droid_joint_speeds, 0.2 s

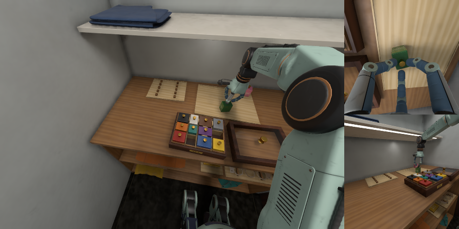R joints 3 26 73 1 63 28, 590 -26 99, 12 1 -99, 85 -52 10, 24, tips 0 -20 146, 18 10 146, -18 10 146. Torso joints 117. Base. Camera 65 222 560, 62 10 -78, 16 -99 0

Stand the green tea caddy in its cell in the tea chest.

[0.00, 0.27, -0.37, -0.03, 0.39, 0.02, 0.88, 0.000, 0.011, 0.000, 0.000, 0.000, 0.000, 0.008, -0.003, 0.000, 0.000, 0.000, 0.000, 0.00]
